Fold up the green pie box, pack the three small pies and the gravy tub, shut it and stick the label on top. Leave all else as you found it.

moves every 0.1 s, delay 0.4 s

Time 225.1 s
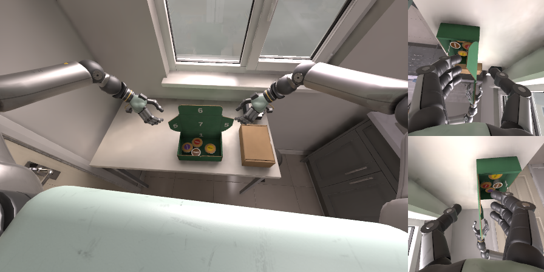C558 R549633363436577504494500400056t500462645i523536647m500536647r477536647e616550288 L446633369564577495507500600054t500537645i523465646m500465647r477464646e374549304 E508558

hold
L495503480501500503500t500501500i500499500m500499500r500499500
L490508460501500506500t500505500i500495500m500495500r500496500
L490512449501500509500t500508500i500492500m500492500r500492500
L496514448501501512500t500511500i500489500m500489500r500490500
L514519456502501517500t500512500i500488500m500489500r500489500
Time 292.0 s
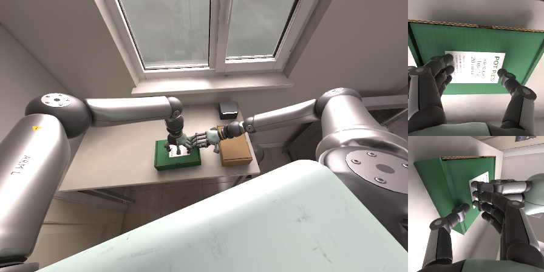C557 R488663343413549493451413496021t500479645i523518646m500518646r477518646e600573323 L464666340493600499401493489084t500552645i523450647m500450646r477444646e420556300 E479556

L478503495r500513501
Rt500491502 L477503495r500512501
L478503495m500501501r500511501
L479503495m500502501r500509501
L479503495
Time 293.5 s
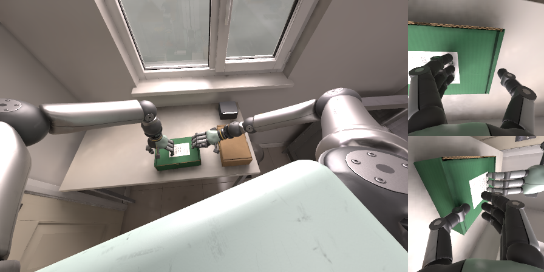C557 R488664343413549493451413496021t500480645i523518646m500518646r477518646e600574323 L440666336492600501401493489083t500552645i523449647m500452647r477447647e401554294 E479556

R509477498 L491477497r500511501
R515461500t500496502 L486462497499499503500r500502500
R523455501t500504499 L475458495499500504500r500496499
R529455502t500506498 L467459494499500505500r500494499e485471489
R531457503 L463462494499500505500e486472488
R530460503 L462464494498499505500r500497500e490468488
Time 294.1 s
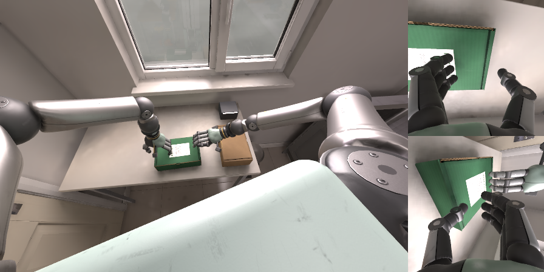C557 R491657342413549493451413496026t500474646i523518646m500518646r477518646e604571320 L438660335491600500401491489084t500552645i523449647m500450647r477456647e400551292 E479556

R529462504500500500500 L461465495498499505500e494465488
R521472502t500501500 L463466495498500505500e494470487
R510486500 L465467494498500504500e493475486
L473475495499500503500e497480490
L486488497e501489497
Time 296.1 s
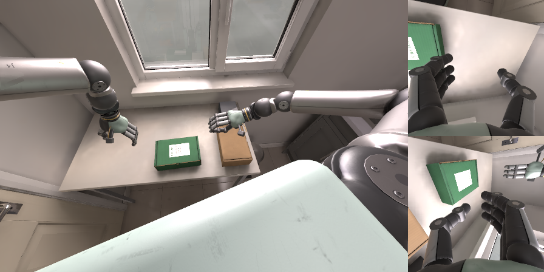C557 R511630345413549493451413496020t500480645i523518646m500518646r477518646e623555302 L407627332477597497403477489084t500552645i523449647m500450647r477450647e388522280 E479556

hold
hold
hold
hold
hold
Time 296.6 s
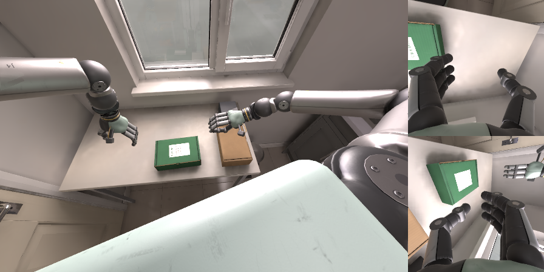C557 R511630345413549493451413496020t500480645i523518646m500518646r477518646e623555302 L407627332477597497403477489084t500552645i523449647m500450647r477450647e388522280 E479556

done
